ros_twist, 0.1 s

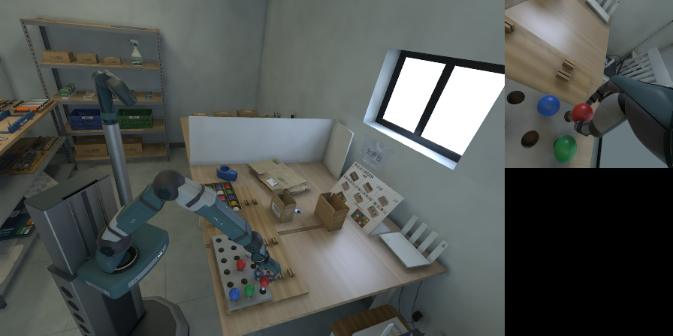R 594 211 866, -15 -9 -98, 91 37 -18, 24, tips 15 20 124, 15 73 125, 7 44 67. Base. Camera 692 -426 1761, -27 82 -51, 93 37 10

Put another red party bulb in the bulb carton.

twist: {linear: {x: -0.055, y: 0.046, z: 0.147}, angular: {x: 0.00, y: -0.01, z: 0.13}}
gripper: {position: 0.009}
thumb: {thumb_x: 0.000, thumb_y: 0.000, thumb_z: 0.000}
index: {index_x: 0.000, index_y: 0.000, index_z: 0.000}
middle: {middle_x: 0.000, middle_y: 0.000, middle_z: -0.012}
cmd_vel: {linear: {x: 0.000, y: 0.000}, angular: {z: 0.00}}
